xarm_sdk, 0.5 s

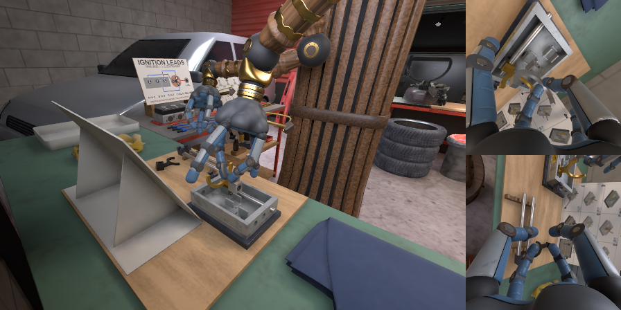R 282 -402 150, 64 34 -69, 69 -65 32, 38, tips 0 -28 178, 29 0 179, 0 29 179, -29 0 179. L 507 -129 141, 35 -5 -94, 14 99 0, 0, tips 0 11 178, 116 0 177, 0 -9 178, -116 0 177. Base. Camera 876 114 395, -77 -48 -42, -54 84 3
right.set_servo_cartesian([282.0, -402.2, 150.1, 154.7, -40.7, 63.7])
right.set_gripper_position(165)
right.move_thumb(0.0, -28.2, 178.3)
right.move_index(28.7, 0.3, 179.1)
right.move_middle(0.4, 29.3, 178.9)
right.move_ring(-29.1, 0.2, 178.8)
left.set_servo_cartesian([507.3, -129.0, 141.1, -179.9, 20.6, 172.0])
left.set_gripper_position(1)
left.move_thumb(0.0, 10.7, 177.5)
left.move_index(115.7, 0.0, 176.9)
left.move_middle(0.5, -9.1, 177.8)
left.move_ring(-115.5, 0.0, 177.1)
base.move(0.0, 0.0, 0.0)

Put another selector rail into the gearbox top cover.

right.set_servo_cartesian([259.2, -464.6, 105.0, 187.1, -39.4, 7.4])
right.set_gripper_position(164)
right.move_thumb(0.0, -28.3, 178.3)
right.move_index(28.6, 0.3, 179.2)
right.move_middle(0.4, 29.3, 179.0)
right.move_ring(-29.4, 0.2, 178.5)
left.set_servo_cartesian([506.9, -128.7, 132.2, -180.0, 20.9, 172.0])
left.set_gripper_position(0)
left.move_thumb(1.0, -12.3, 161.5)
left.move_index(116.2, 0.0, 176.2)
left.move_middle(-2.6, 24.9, 150.8)
left.move_ring(-116.2, 0.0, 177.2)
